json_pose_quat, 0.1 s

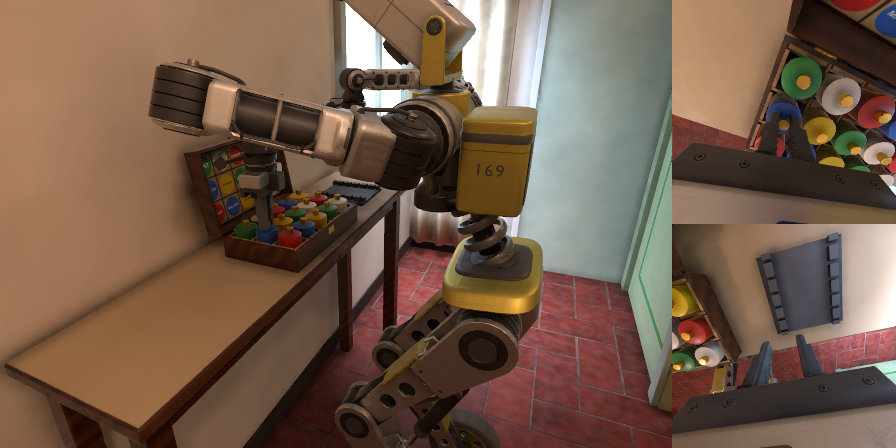R 345 -302 143, 0 0 -100, -1 -100 0, 34. L 382 104 87, 0 0 -100, 16 -99 0, 15. Base. Camera -134 808 436, 41 -83 -39, -90 -43 -3
{"right": {"position": [0.345, -0.302, 0.143], "rotation": [0.001, 1.000, -0.007, -0.001], "gripper": 0.034}, "left": {"position": [0.382, 0.104, 0.087], "rotation": [0.000, 0.997, 0.080, 0.001], "gripper": 0.015}, "base": [0.000, 0.000, 0.000]}

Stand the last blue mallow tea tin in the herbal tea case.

{"left": {"position": [0.382, 0.104, 0.082], "rotation": [0.000, 0.997, 0.080, 0.002], "gripper": 0.000}}
